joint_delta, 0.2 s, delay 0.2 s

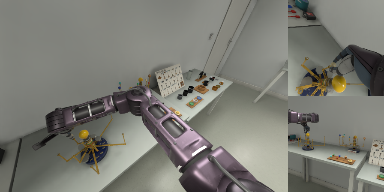R joints 89 -3 -96 87 55 -69 69, 488 196 202, -1 -1 -100, 88 47 -1, 7, tips 13 24 105, 13 50 105, 6 37 56, -8 35 50, -18 34 45. Torso joints 705. Base. Camera 131 -33 637, 72 -29 -63, -38 -93 0

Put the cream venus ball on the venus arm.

R491500494497490506502493t501507499i501494498m500500501r500500500l500500500
